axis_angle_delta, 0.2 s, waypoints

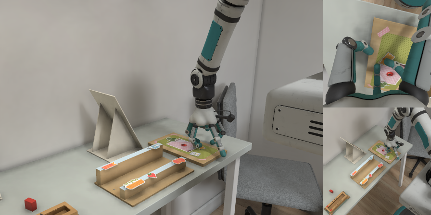R 555 -231 16, -4 -8 -100, 67 74 -9, 37, tips 0 -27 133, 113 -37 129, 15 21 132, -16 21 132, -113 -36 129. Base. Camera -10 630 451, 65 -71 -28, -74 -68 2

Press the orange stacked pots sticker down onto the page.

position: 0.0 -0.1 -0.9; rotation: -0.99 -0.15 -0.05 0.1; gripper: 3.8; thumb: 0.0 0.0 0.0; index: -0.2 0.1 0.2; middle: 0.0 0.0 0.1; ring: 0.0 0.1 0.1; little: 0.0 0.0 0.0
base: 0.0 0.0 0.0
